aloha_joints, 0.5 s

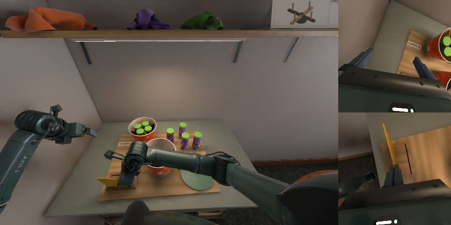R joints 43 8 -69 97 -136 76 -6, 383 121 109, 12 45 -89, 98 -17 4, 2. L joints 34 34 -18 104 -145 95 21, 554 288 227, 50 -3 -86, -5 -100 1, 110. Torso joints 484. Base. Camera 115 -20 627, 78 -19 -59, -23 -97 0
[0.597, 0.601, -0.315, 1.813, -2.522, 1.650, 0.361, 1.00, 0.749, 0.135, -1.210, 1.692, -2.372, 1.329, -0.106, 0.02, 0.484, 0.000, 0.000, 0.000]

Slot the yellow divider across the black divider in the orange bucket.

[0.594, 0.601, -0.315, 1.813, -2.524, 1.647, 0.361, 1.00, 0.812, 0.103, -1.130, 1.816, -2.370, 1.514, 0.079, 0.00, 0.485, 0.000, 0.000, 0.000]
